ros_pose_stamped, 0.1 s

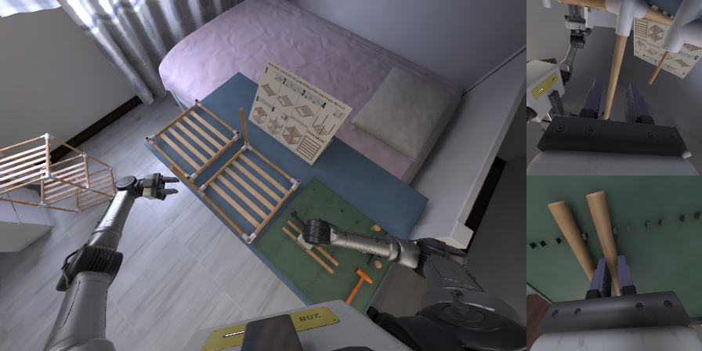R 215 -185 22, 0 0 -100, 62 -78 0, 14. L 494 307 110, -11 -99 0, 99 -11 0, 36. Base. Camera 215 -10 785, 36 -6 -93, -17 -98 0
right_pose: {position: {x: 0.2154, y: -0.1851, z: 0.0216}, orientation: {x: -0.944, y: -0.329, z: 0.001, w: 0.002}}
right_gripper: {position: 0.0144}
left_pose: {position: {x: 0.4944, y: 0.3066, z: 0.1100}, orientation: {x: 0.528, y: 0.470, z: -0.527, w: 0.471}}
left_gripper: {position: 0.0363}
base: {forward: 0.0000, left: 0.0000, turn_left: 0.000}

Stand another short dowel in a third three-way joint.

right_pose: {position: {x: 0.2159, y: -0.1852, z: 0.0396}, orientation: {x: -0.946, y: -0.325, z: 0.000, w: 0.004}}
right_gripper: {position: 0.0004}
left_pose: {position: {x: 0.4944, y: 0.3067, z: 0.1102}, orientation: {x: 0.528, y: 0.470, z: -0.527, w: 0.471}}
base: {forward: 0.0000, left: -0.0001, turn_left: 0.000}
